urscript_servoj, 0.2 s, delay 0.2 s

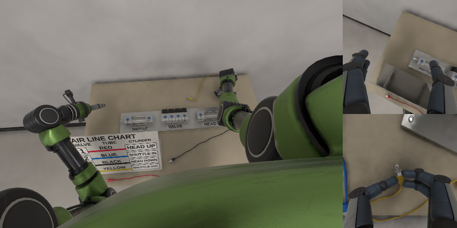R joints 32 24 46 -28 -52 -118, 506 -515 867, -3 17 -99, -17 97 17, 7, tips 0 -12 128, 12 13 131, -12 12 131. L joints 13 -5 131 39 -101 87, 490 247 1174, 47 13 -87, 9 -99 -10, 126, tips 0 75 145, 12 -74 147, -12 -74 147. Torso joints 840. Base. Head -19 67. Camera 89 -20 1822, 37 -13 -92, -32 -95 0
servoj([0.5623, 0.4153, 0.8009, -0.4897, -0.9033, -2.0575]) # right
rq_move(240) # right
set_thumb([0.000, -0.012, 0.128]) # right
set_index([0.012, 0.013, 0.131]) # right
set_middle([-0.012, 0.012, 0.131]) # right
servoj([0.2251, -0.0883, 2.2886, 0.6827, -1.7660, 1.5230]) # left
rq_move(0) # left
set_thumb([0.000, 0.075, 0.145]) # left
set_index([0.012, -0.074, 0.147]) # left
set_middle([-0.012, -0.074, 0.147]) # left
set_torso([0.840])
set_base([0.000, 0.000, 0.0000])
set_head([-0.3287, 1.1622])

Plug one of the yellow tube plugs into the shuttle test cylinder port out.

servoj([0.5622, 0.4432, 0.7119, -0.5153, -0.8492, -2.0187]) # right
rq_move(233) # right
set_thumb([0.000, -0.014, 0.129]) # right
set_index([0.012, 0.015, 0.131]) # right
set_middle([-0.012, 0.014, 0.131]) # right
set_base([0.000, 0.000, -0.0004])
